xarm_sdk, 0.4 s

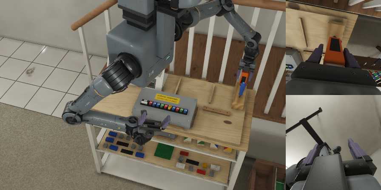R 240 -246 580, 38 0 92, 73 61 -31, 94. L 320 625 182, 4 -15 -99, 96 28 0, 64. Base. Camera 735 -962 1625, -43 54 -72, 80 59 -3
right.set_servo_cartesian([239.9, -246.1, 580.3, -18.3, 13.5, -54.2])
right.set_gripper_position(850)
left.set_servo_cartesian([319.8, 625.0, 181.8, -179.9, 8.9, 106.0])
left.set_gripper_position(580)
base.move(0.0, 0.0, 0.0)

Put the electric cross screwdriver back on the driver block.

right.set_servo_cartesian([239.9, -246.1, 580.4, -18.3, 13.5, -54.2])
left.set_servo_cartesian([320.2, 624.9, 235.9, -179.9, 8.9, 106.0])
